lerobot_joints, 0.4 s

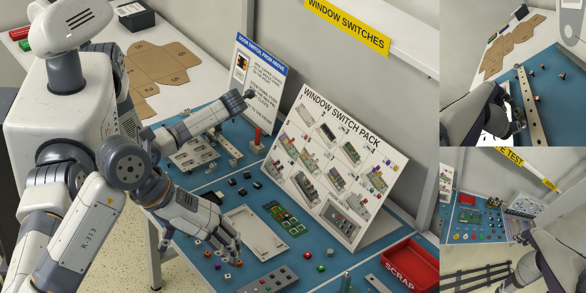R joints 15 88 39 124 98 -105 34, 350 -394 546, 0 0 -100, 100 0 0, 96, tips 15 -12 123, 21 106 124, 4 106 125, -13 107 122, -28 104 102. L joints 8 10 36 89 -38 -106 92, 306 573 30, -5 4 -100, 75 -66 -6, 18, tips 15 -24 124, 15 -70 125, 6 -43 75, -10 -41 66, -22 -39 60. Torso joints 829. Base. Camera 423 -1174 1392, -4 78 -63, 100 5 0
{"right_j1.pos": 15.2, "right_j2.pos": 87.6, "right_j3.pos": 39.0, "right_j4.pos": 124.1, "right_j5.pos": 98.0, "right_j6.pos": -105.4, "right_j7.pos": 34.0, "right_grip.pos": 100, "right_thumb_x.pos": 14.9, "right_thumb_y.pos": -12.0, "right_thumb_z.pos": 123.1, "right_index_x.pos": 21.1, "right_index_y.pos": 105.6, "right_index_z.pos": 124.2, "right_middle_x.pos": 3.9, "right_middle_y.pos": 106.3, "right_middle_z.pos": 125.3, "right_ring_x.pos": -12.5, "right_ring_y.pos": 106.7, "right_ring_z.pos": 121.6, "right_little_x.pos": -28.1, "right_little_y.pos": 104.4, "right_little_z.pos": 102.2, "left_j1.pos": 7.5, "left_j2.pos": 9.6, "left_j3.pos": 36.4, "left_j4.pos": 88.8, "left_j5.pos": -38.1, "left_j6.pos": -105.8, "left_j7.pos": 92.3, "left_grip.pos": 18, "left_thumb_x.pos": 14.9, "left_thumb_y.pos": -23.7, "left_thumb_z.pos": 124.5, "left_index_x.pos": 15.4, "left_index_y.pos": -69.6, "left_index_z.pos": 125.3, "left_middle_x.pos": 6.3, "left_middle_y.pos": -43.4, "left_middle_z.pos": 74.7, "left_ring_x.pos": -9.7, "left_ring_y.pos": -40.6, "left_ring_z.pos": 66.3, "left_little_x.pos": -21.5, "left_little_y.pos": -38.9, "left_little_z.pos": 60.0, "t1.pos": 829.1, "forward.pos": 0.0, "left.pos": 0.0, "turn_left.pos": 0.0}

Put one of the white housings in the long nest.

{"right_j1.pos": 15.2, "right_j2.pos": 87.6, "right_j3.pos": 39.0, "right_j4.pos": 124.1, "right_j5.pos": 98.0, "right_j6.pos": -105.5, "right_j7.pos": 34.0, "right_grip.pos": 100, "right_thumb_x.pos": 14.9, "right_thumb_y.pos": -12.0, "right_thumb_z.pos": 123.1, "right_index_x.pos": 21.1, "right_index_y.pos": 105.6, "right_index_z.pos": 124.3, "right_middle_x.pos": 3.9, "right_middle_y.pos": 106.3, "right_middle_z.pos": 125.3, "right_ring_x.pos": -12.6, "right_ring_y.pos": 106.7, "right_ring_z.pos": 121.6, "right_little_x.pos": -28.1, "right_little_y.pos": 104.3, "right_little_z.pos": 102.2, "left_j1.pos": 7.5, "left_j2.pos": 9.5, "left_j3.pos": 36.6, "left_j4.pos": 87.4, "left_j5.pos": -38.0, "left_j6.pos": -104.6, "left_j7.pos": 93.2, "left_grip.pos": 19, "left_thumb_x.pos": 14.7, "left_thumb_y.pos": -23.6, "left_thumb_z.pos": 124.5, "left_index_x.pos": 15.1, "left_index_y.pos": -69.4, "left_index_z.pos": 125.4, "left_middle_x.pos": 6.0, "left_middle_y.pos": -43.5, "left_middle_z.pos": 74.4, "left_ring_x.pos": -9.8, "left_ring_y.pos": -40.3, "left_ring_z.pos": 65.7, "left_little_x.pos": -21.4, "left_little_y.pos": -38.9, "left_little_z.pos": 60.2, "t1.pos": 829.1, "forward.pos": -0.1, "left.pos": 0.1, "turn_left.pos": 0.0}
